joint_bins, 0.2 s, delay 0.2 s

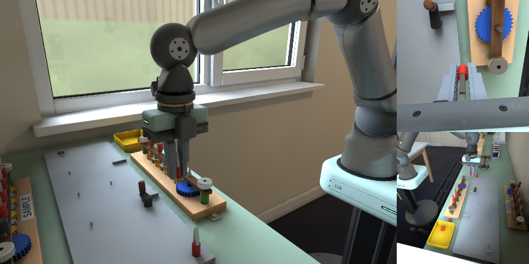R joints -4 38 -19 74 12 70 75, 641 -77 903, 0 0 -100, -100 -1 0, 13. Torso joints 386. Camera 863 333 1143, -52 -79 -33, -84 55 0

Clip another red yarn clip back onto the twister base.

141 125 126 133 128 127 113 0 128
